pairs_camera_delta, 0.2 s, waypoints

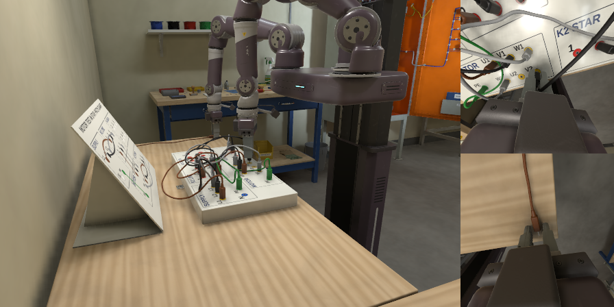R -72 -91 1501, 3 95 31, -31 -29 91, 24. L 61 0 1016, 4 95 30, 20 -30 93, 12. Base. Camera 1210, -3 -95 -31

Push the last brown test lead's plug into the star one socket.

R: position x=+0 y=+0 z=+0 | L: position x=-1 y=+2 z=+0 rotation rx=+0.0 ry=-0.2 rz=+0.4 grip=-12 | base forward=+0 left=+0 turn_left=+0.0
